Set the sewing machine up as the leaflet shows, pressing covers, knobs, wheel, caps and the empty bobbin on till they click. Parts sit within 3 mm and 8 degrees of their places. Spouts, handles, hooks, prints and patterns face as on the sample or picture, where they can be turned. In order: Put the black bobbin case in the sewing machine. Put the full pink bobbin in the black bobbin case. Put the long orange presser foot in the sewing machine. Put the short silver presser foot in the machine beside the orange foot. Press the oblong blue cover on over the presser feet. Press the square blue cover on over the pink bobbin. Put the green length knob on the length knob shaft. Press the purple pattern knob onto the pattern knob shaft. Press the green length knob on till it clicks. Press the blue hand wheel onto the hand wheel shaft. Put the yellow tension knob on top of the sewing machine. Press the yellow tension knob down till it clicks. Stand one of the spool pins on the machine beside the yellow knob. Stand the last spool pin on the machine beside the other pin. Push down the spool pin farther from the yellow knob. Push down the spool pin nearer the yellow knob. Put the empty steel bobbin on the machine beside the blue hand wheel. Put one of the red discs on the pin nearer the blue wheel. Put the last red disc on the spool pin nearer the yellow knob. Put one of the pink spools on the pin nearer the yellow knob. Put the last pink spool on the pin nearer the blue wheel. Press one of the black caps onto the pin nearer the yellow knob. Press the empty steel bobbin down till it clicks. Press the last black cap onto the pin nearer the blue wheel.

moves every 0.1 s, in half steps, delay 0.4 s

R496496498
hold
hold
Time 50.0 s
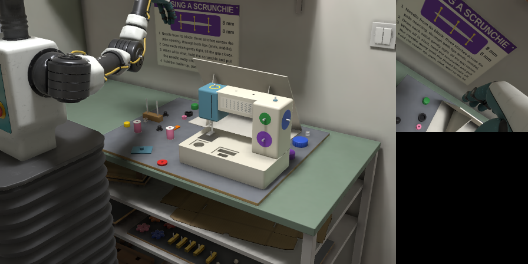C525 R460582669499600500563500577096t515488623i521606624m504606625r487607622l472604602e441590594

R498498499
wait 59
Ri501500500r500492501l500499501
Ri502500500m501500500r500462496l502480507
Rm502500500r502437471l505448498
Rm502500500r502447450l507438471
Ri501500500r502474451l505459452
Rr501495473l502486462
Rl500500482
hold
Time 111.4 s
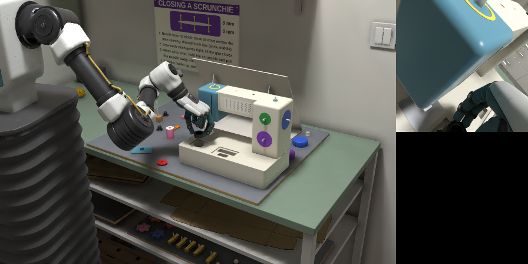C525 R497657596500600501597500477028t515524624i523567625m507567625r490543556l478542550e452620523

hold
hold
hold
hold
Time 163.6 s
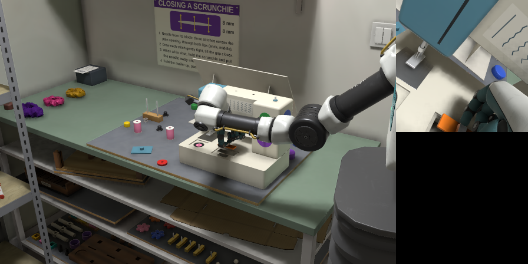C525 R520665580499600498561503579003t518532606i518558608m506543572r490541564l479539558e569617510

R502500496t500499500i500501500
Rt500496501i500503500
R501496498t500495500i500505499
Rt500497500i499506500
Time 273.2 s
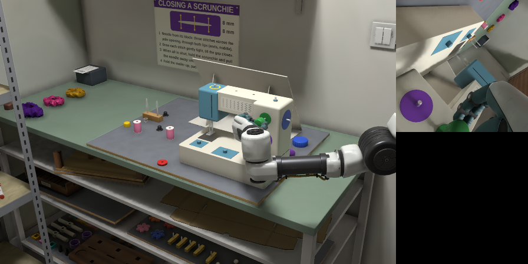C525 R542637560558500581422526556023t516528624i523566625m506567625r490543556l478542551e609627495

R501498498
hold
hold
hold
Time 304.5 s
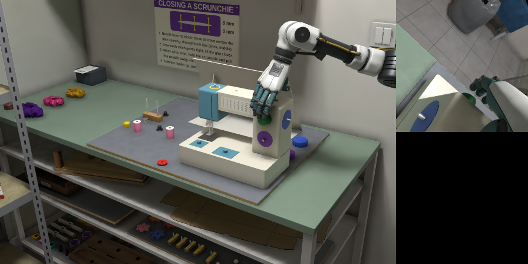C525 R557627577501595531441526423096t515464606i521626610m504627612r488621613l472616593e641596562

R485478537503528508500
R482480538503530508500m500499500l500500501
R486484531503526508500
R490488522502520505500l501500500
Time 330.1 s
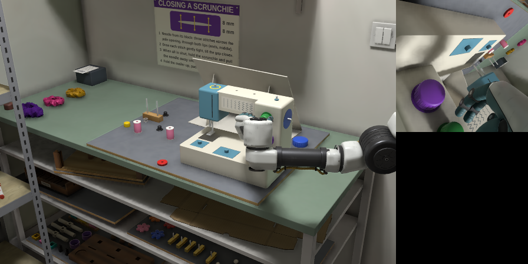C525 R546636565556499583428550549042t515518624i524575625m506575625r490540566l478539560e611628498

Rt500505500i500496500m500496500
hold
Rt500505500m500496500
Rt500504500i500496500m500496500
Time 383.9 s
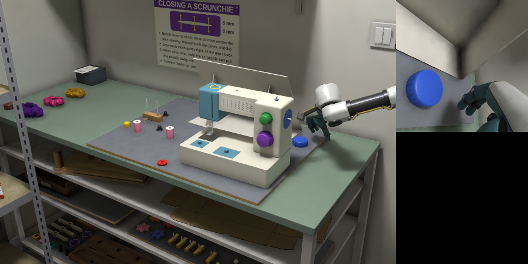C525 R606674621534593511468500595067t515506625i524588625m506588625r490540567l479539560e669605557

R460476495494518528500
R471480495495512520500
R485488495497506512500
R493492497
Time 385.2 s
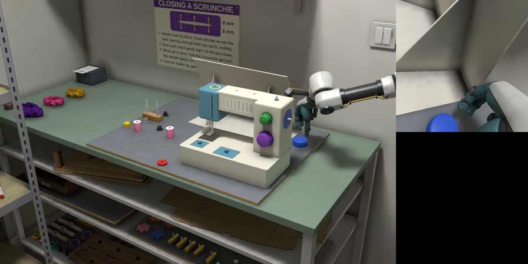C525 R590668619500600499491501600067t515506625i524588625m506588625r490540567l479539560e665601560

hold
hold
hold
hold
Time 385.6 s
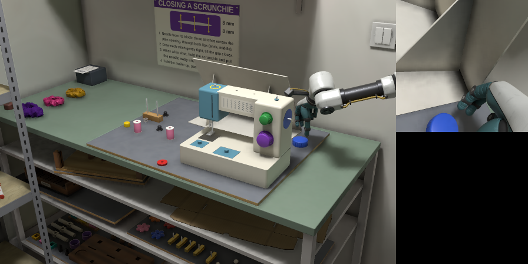C525 R591668619500600499491501600067t515506625i524588625m506588625r490540567l479539560e665601560

hold
hold
hold
hold
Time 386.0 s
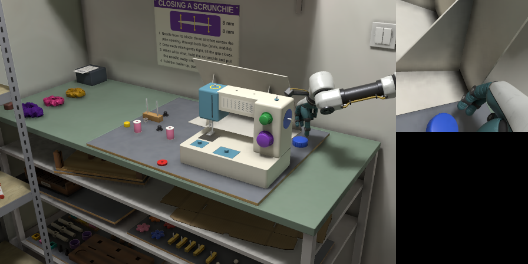C525 R591668619500600499491501600067t515506625i524588625m506588625r490540567l479539560e665601560

hold
hold
R500510504502500501500
R499526513
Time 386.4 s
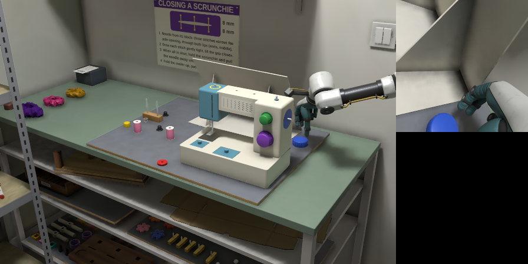C525 R591668619500600499491501600067t515506625i524588625m506588625r490540567l479539560e665601560

R497540516
R496544518
R497540512
R500532504
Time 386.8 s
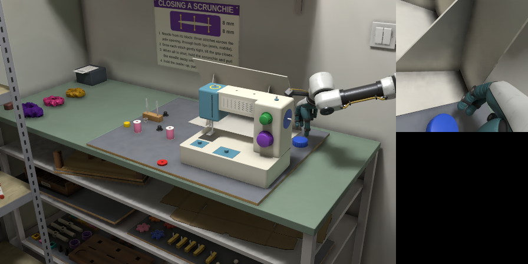C525 R591669620500600500491500600067t515506625i524588625m506588625r490540567l479539560e665602559

R500526500
R501522498
hold
hold
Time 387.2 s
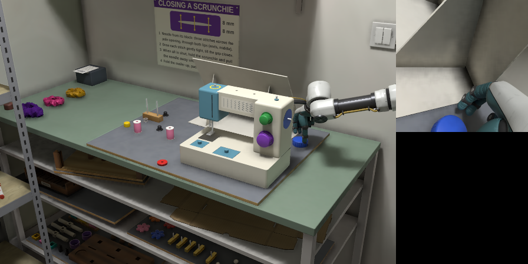C525 R590678623500600500491500600067t515506625i524588625m506588625r490540567l479539560e659612553

hold
Rt500504500i500495500m500495500
hold
Rt500504500i500495500m500495500
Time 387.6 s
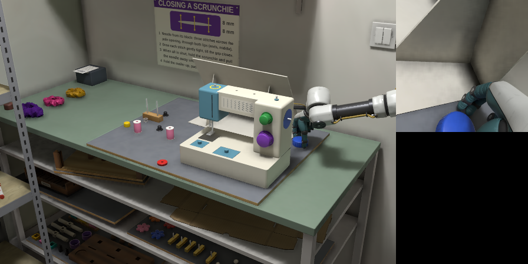C525 R590681623500600500491500600067t515506625i524588625m506588625r490540567l479539560e657614551

Rt500504500i500495500m500495500
R501498498t500504500i500495500m500495500
Rt500504500i500495500m500495500
Rt500504500i500495500m500495500
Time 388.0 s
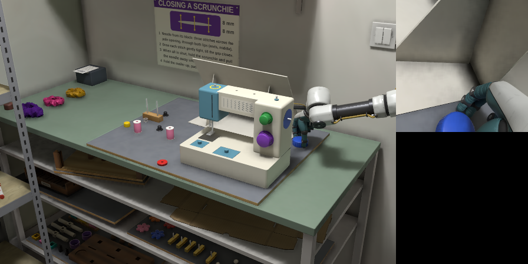C525 R590681623500600500491500600059t515509625i523584625m506584625r490540567l479539560e657614551

Rt500499500i501500500m500498500
Rt501510499i500496500m500496499r500500498l500500499
Rt502522496i499491498m500491497r500500497l500500497
R499494497t502531493i498486497m500487496l501500497
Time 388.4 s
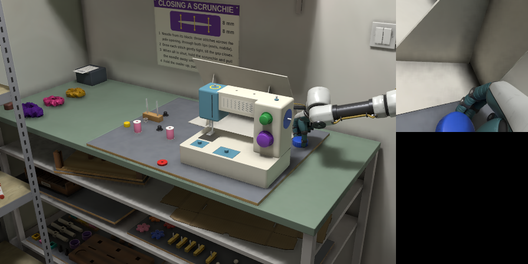C525 R590681623500600500491500600051t515512625i524579626m506579626r490540567l479539560e657614551

R499484497t502529494r500500497
R499474497t502530493i498484497m500485496r500500497l501501497
R502466496
R501462494r500500497l500500498
R501456487r500500497l500500498
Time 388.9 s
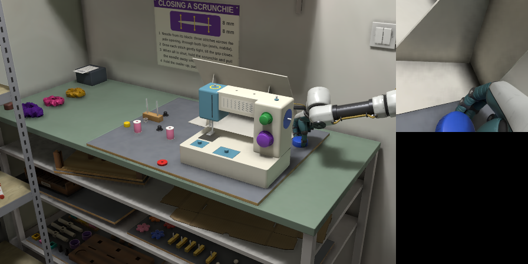C525 R590681623500600500491500600047t515515624i524578625m506577625r490540564l479539557e657614551

R502452481
R502454477r500501497l500501498
R501460478
R500474487
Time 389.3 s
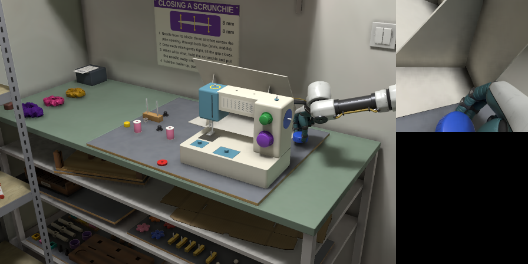C525 R590676623500600500491500600047t515515624i524578625m506577625r490540561l479540554e660611554

R501486494r500501499l500501499
hold
hold
Rr500501499
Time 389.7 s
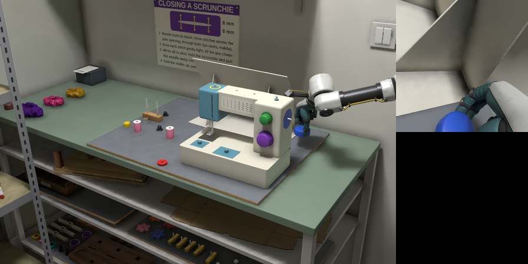C525 R590668619500600501491499600047t515515624i524578625m506577625r490540558l478541552e665603559

hold
hold
Rr499502499
R501496498
R512500499505506503500
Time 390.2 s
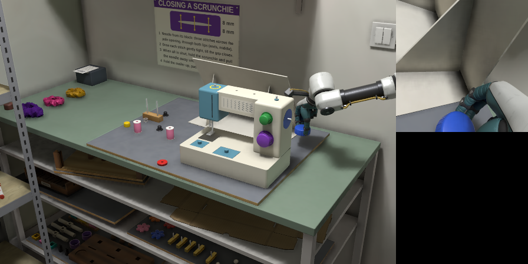C525 R590668619500600500491500600047t515515624i524578625m506577625r490541557l478541551e665602560

R525504498512510503500
R543508494519514507500
R551508484524516511500
R548506467523512517500
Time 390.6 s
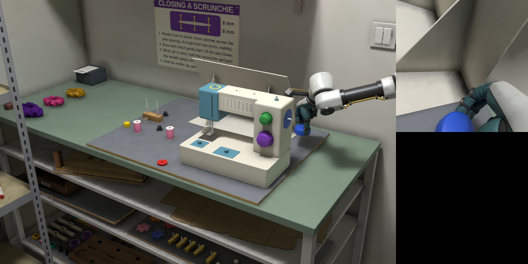C525 R590668619500600500491500600047t515515624i524578625m506577625r490543556l478542551e665602560

R537504449520506523500
R520502419511498527500
R505500394503492530500
R490494380495490531500
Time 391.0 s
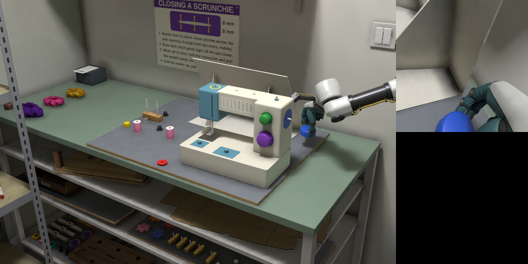C525 R597669619496599511500489599047t515515624i524578625m506577625r489543556l478542551e672599560

R480492378486490529500
R467486381478490527500
R460482382473490525500
R451478387469490523500
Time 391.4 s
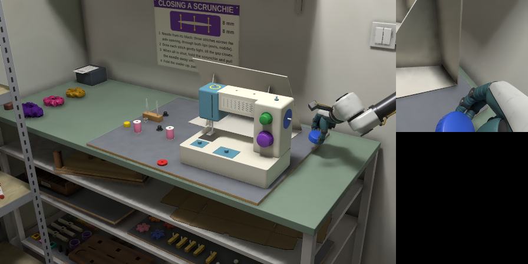C525 R601670606480596520503480598047t515515624i524577625m506577625r489543556l478542551e681592561

R447476391466492521500
R441474400462494520500
R439472409458496518500
R436476419457496515500
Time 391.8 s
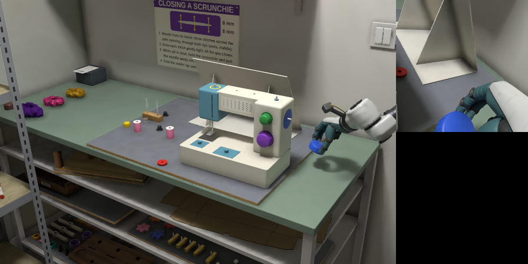C525 R596668583462592508499491600047t515515624i524577625m506577625r489543556l478542551e686591560

R436476430458496514500
R436478435458496514500
R436476439458496514500
R436476444458496514500
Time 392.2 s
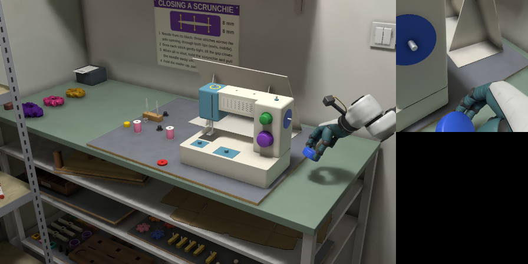C525 R585663563449585485495515599047t515515624i524578625m506577625r489543556l478542551e686595557

R437474446458496514500
R440472450458498514500
R442470453461498513500
R451474464468498512500
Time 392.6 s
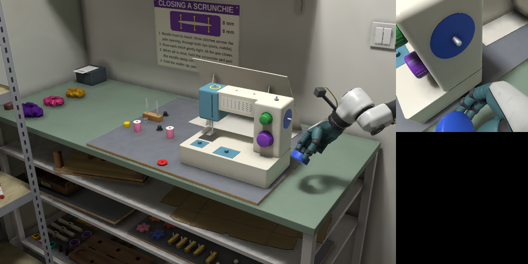C525 R573659550443573462490540591047t515515624i524578625m506577625r489543556l478542551e683602555

R464480472476498509500
R481488484487498505500
R493492492
hold
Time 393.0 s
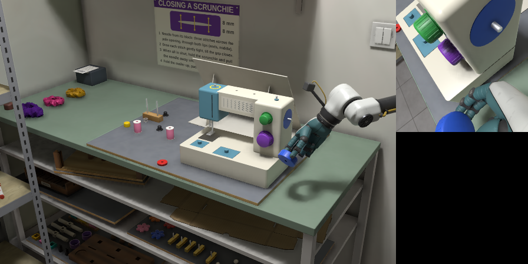C525 R562653540438554444484562577047t515515624i524578625m506577625r489543556l478542551e677608552

hold
R499498497
hold
hold
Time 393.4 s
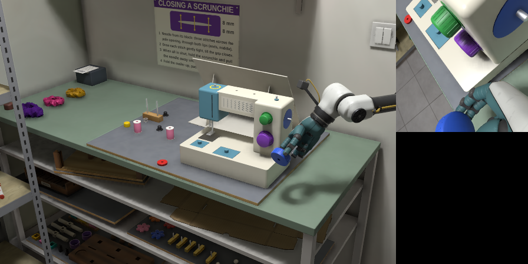C525 R557650536436545437480569569047t515515624i524578625m506577625r489543556l478542551e674610552

B501502497
B505506488
B510513475
B516520461
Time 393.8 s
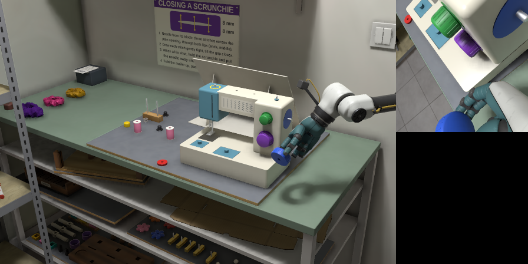C525 R557650536436545437480569569047t515515624i524578625m506577625r489543556l478542551e674610552

B521526449
B526531439
B530535431
B533538424
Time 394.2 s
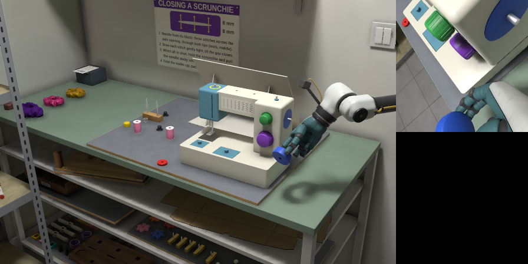C525 R559650538434545439482569570047t515515624i524578625m506577625r489543556l478542551e675610549

B535540420
B534539420
B534539420
B532537424
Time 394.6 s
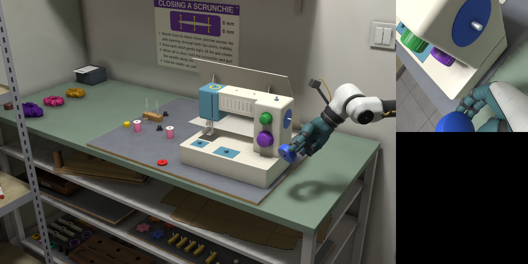C525 R564650541424545453496569572047t515515624i524578625m506577625r489543556l478542551e682611527

B530535430
B526530440
B521525450
B516520461
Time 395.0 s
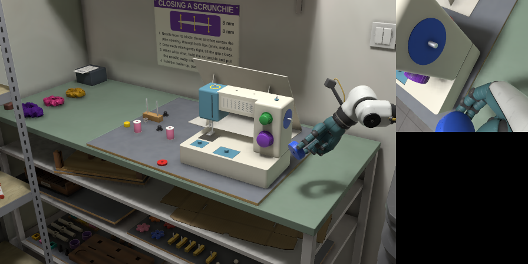C525 R571650545416545469511569572047t515515624i524578625m506577625r489543556l478542551e684610511

B510513475
B505506489
B504503492
B508506484
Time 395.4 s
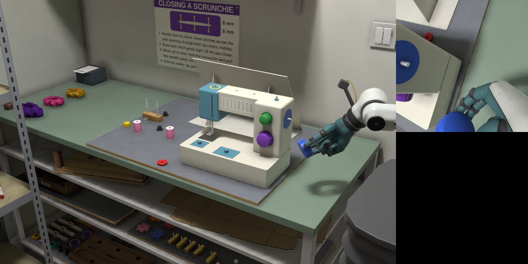C525 R578650547412545485523569568047t515515624i524578625m506577625r489543556l478542551e684610493

B515513470
B522519457
B529524445
B534527435
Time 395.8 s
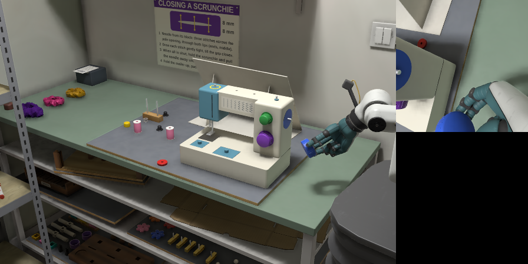C525 R580651548411545489527569567047t515515624i524578625m506577625r489543556l478542551e683609488

B538530427
B540532422
B542533420
B543533419
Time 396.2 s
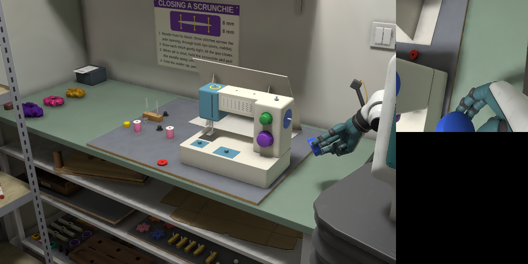C525 R586650550411545501536569563047t515515624i524578625m506577625r489543556l478542551e677611475

B541531422
B538529426
B534526434
B529523444
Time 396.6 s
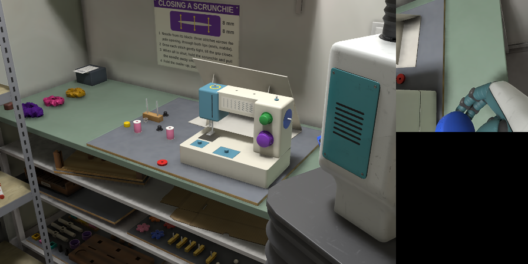C525 R594650552413545518547569555047t515515624i524578625m506577625r489543556l478542551e671610463

B524519454
B516514467
B510509480
hold
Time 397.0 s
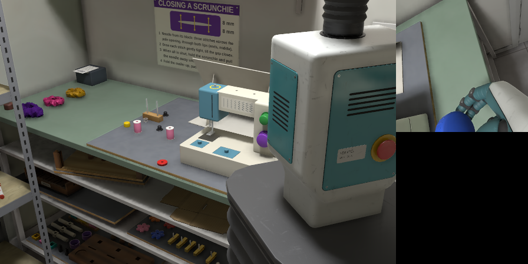C525 R604650554419545538558569542047t515515624i524578625m506577625r489543556l478542551e658610448

hold
hold
hold
hold
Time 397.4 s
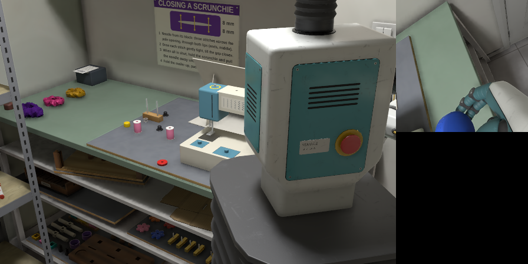C525 R607651554423545545562569537047t515515624i524578625m506577625r489543556l478542551e654610445

hold
hold
Rt501529493i499484497
hold
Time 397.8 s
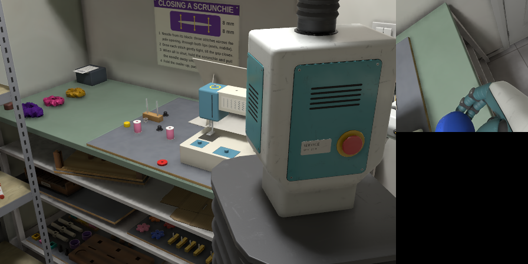C525 R608650553423545545562569537047t515515624i524578625m506577625r489543556l478542551e654610445

hold
hold
hold
hold
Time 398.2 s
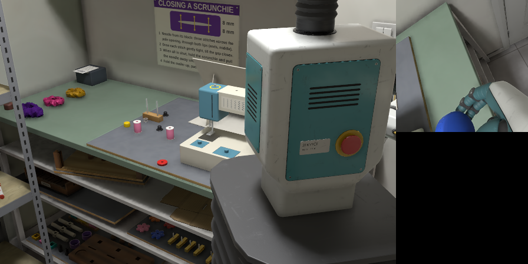C525 R607650553423545545562569537047t515515624i524577625m506577625r489543556l478542551e653610445

hold
hold
Rt504530493
hold
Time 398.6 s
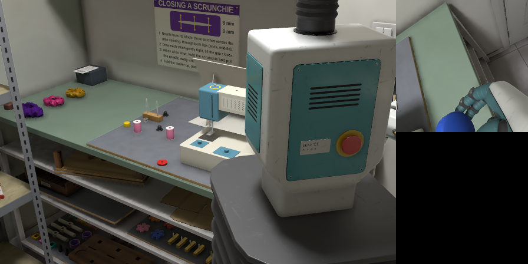C525 R608650553423545545562569537047t514515624i524577625m506577625r489543556l478542551e653610445

hold
R484494506501502507500
R468488512504504515500
R447480519506506525500
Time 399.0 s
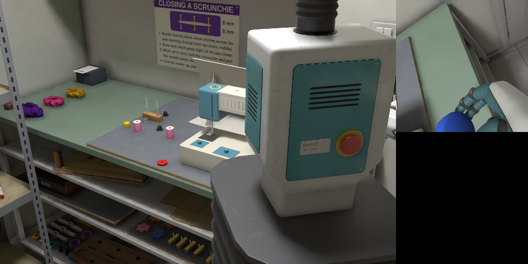C525 R608650553423545545562569537047t514515624i524577625m506577625r489543556l478542551e653610445

R433476526508508530500
R421472532510510536500
R416474534509510537500
R417472532509510537500
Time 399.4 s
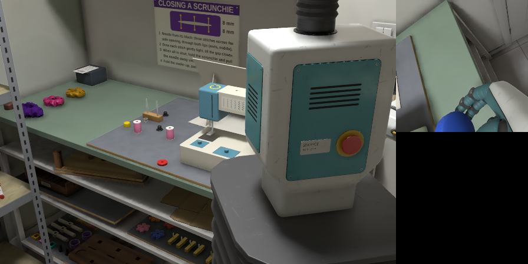C525 R605650554421541546559571537047t515515624i524577625m506577625r489543556l478542551e651613445

R422474530507510536500
R437476526506508529500
R456482519503506521500
R475490510
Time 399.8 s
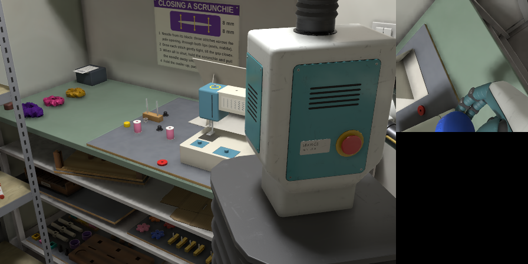C525 R592644560417521553545581539047t515515624i524577625m506577625r489543556l478542551e636626446

R489494504500502504500
hold
hold
hold
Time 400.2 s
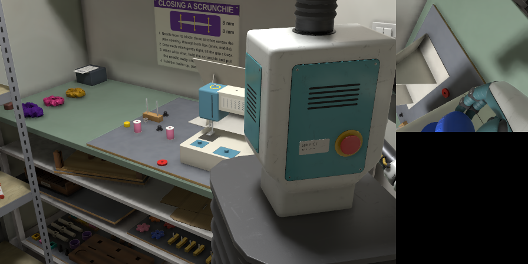C525 R579640565418502558530587540047t515515624i524577625m506577625r489543556l478542551e620635448

hold
hold
hold
hold
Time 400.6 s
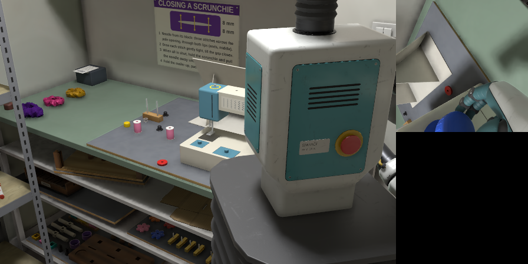C525 R579639566419500558529587540047t515515624i524577625m506577625r489543556l478542551e619636449

hold
hold
Rt504530493
hold
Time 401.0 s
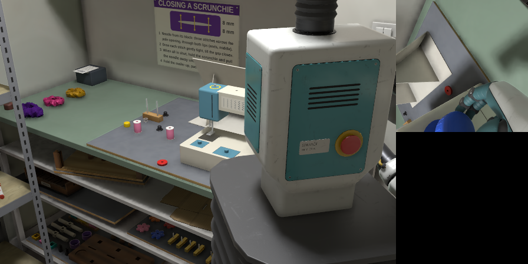C525 R578639566419500558529587540047t515515624i524577625m506577625r489543556l478542551e619636449

hold
hold
hold
hold
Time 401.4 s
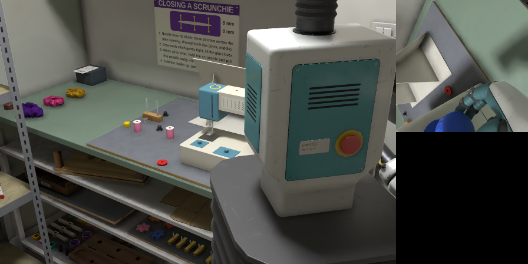C525 R578639566419500558529587540047t515515624i524577625m506577625r489543556l478542551e619636449

hold
hold
hold
hold
